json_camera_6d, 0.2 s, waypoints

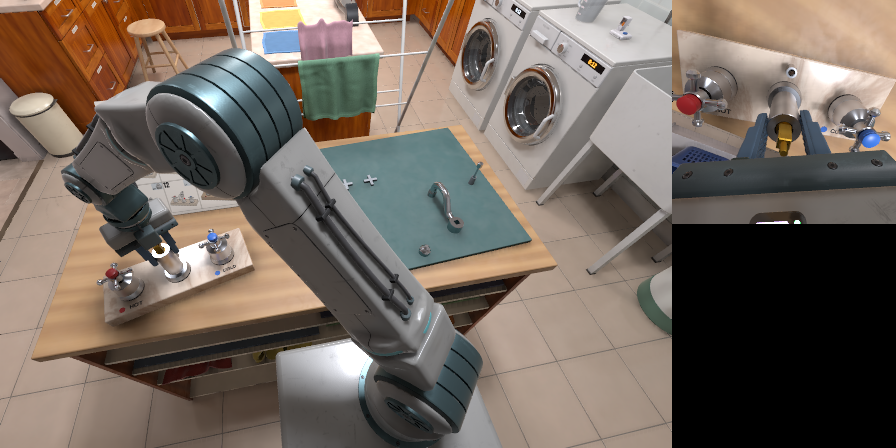R -364 62 658, 0 60 80, 74 -54 41, 35. Base. Camera 681, 0 -59 -80
{"arm": {"position": [-0.364, 0.062, 0.658], "rotation": [-0.677, -0.587, 0.443, 0.736, -0.539, 0.409], "gripper": 0.035}, "base": [0.000, 0.000, 0.000]}

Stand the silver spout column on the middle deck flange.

{"arm": {"position": [-0.364, 0.063, 0.660], "rotation": [-0.678, -0.588, 0.442, 0.735, -0.539, 0.410], "gripper": 0.048}, "base": [0.000, 0.000, 0.000]}
